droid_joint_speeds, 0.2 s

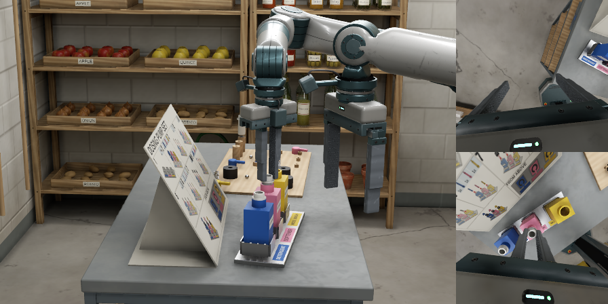R joints 104 27 -104 93 -78 83 -41, 639 -118 157, 0 0 -100, -97 -25 0, 22. L joints 107 42 -95 82 -79 98 -139, 675 312 254, 0 0 -100, 0 -100 0, 128. Torso joints 711. Base. Camera 1323 1401 679, -35 -90 -27, -93 36 0

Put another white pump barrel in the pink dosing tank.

[-0.01, 0.00, 0.00, 0.00, -0.01, -0.01, 0.00, 1.00, 0.00, 0.00, 0.00, 0.00, 0.00, 0.00, 0.00, 0.00, 0.000, 0.000, 0.000, 0.00]
